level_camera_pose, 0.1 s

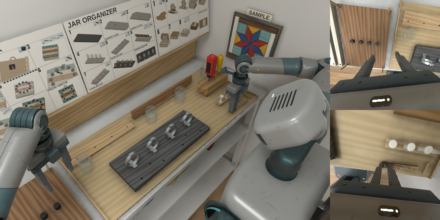R 347 847 926, 1 100 0, 71 0 70, 20. L -345 702 434, 0 100 0, 51 0 86, 77. Base. Camera 887, 0 68 73, 100 0 0
R587712482501600500571500570020 L414675359500600500551500586077 B500500500

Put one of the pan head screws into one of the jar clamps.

R587712482500600500571500570020
